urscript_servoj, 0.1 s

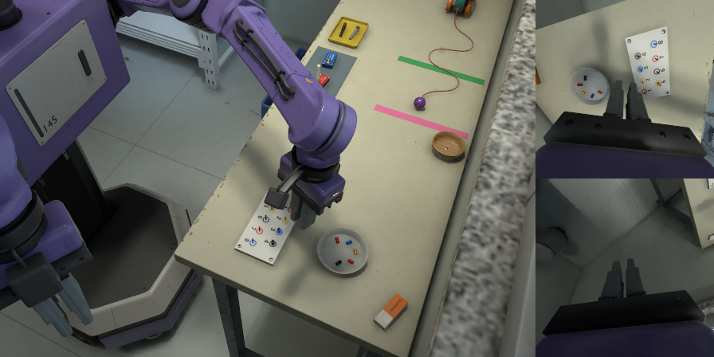R joints 162 53 44 95 74 120 -163, 483 -350 260, 22 -13 -97, 50 87 0, 11. L joints 112 -10 50 36 -5 -102 132, 616 -22 66, -3 -9 -100, -91 42 -1, 11. Torso joints 569. Camera 745 -421 740, -26 53 -81, 90 43 0
servoj([2.8228, 0.9240, 0.7764, 1.6614, 1.2949, 2.0939, -2.8431]) # right
rq_move(224) # right
servoj([1.9608, -0.1700, 0.8779, 0.6198, -0.0931, -1.7802, 2.3020]) # left
rq_move(224) # left
set_torso([0.569])

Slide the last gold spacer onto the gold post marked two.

servoj([2.8231, 0.9243, 0.7762, 1.6632, 1.2946, 2.0941, -2.8418]) # right
servoj([1.9286, 0.0018, 0.9327, 0.6833, -0.0253, -1.5965, 2.3880]) # left
